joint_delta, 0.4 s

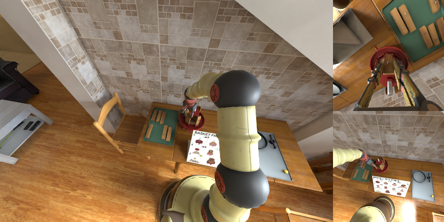R joints -10 20 22 97 -13 34 58, 624 68 981, 14 -10 -98, 62 78 1, 34. Torso joints 265. Base. Camera 52 200 1749, 61 5 -79, 9 -100 0

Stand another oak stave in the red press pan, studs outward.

R562474505547582442092490 B500500500
